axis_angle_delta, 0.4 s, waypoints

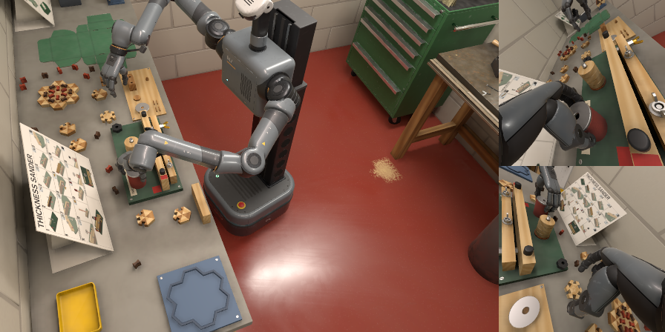R 533 -262 150, 0 0 -100, 90 44 0, 40, tips 17 7 123, 27 85 125, 6 44 75, -13 41 66. L 650 100 79, 0 -1 -100, -18 98 -1, 56, tips 17 -10 124, 27 -82 125, 6 -83 125, -15 -76 121. Base. Camera 879 949 1230, -41 -45 -80, -80 59 8

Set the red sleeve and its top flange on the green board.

right position: 0.0 0.0 0.0; gripper: 4.0; thumb: 0.0 0.0 0.0; index: 0.0 0.0 0.0; middle: 0.0 0.0 0.0; ring: 0.0 0.0 -0.1
left position: 0.0 0.0 3.0; rotation: -0.04 0.04 1.00 0.3; gripper: 6.8; thumb: 0.0 0.7 0.0; index: 0.1 -0.8 0.0; middle: 0.0 -0.7 0.0; ring: -0.1 -1.2 0.0
